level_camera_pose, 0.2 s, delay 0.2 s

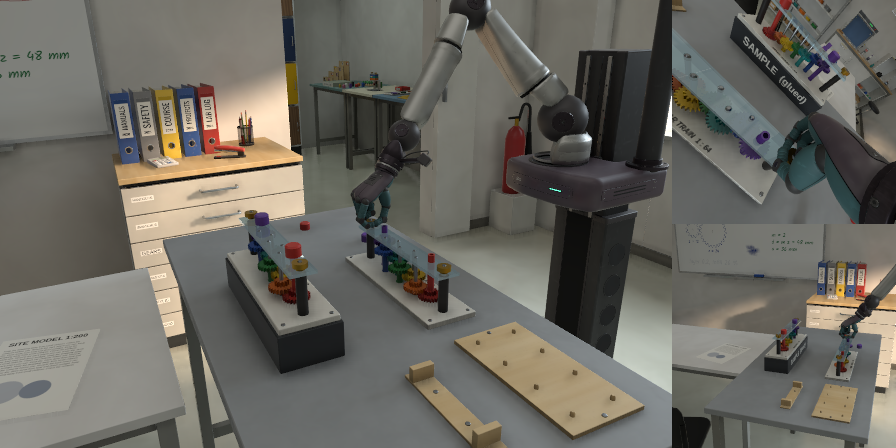R 73 442 1194, 1 100 1, -82 1 -57, 0, tips 23 44 103, 19 54 105, 7 45 62, -10 42 56, -22 42 51. Base. Camera 532, -1 34 94, 100 4 0
R518610549501600501418501443000t500500500i500500500m500500500r500500500l500500500 B500500500

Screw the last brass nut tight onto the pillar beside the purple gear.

R518610548t497506495i502492495r500501500l501499500
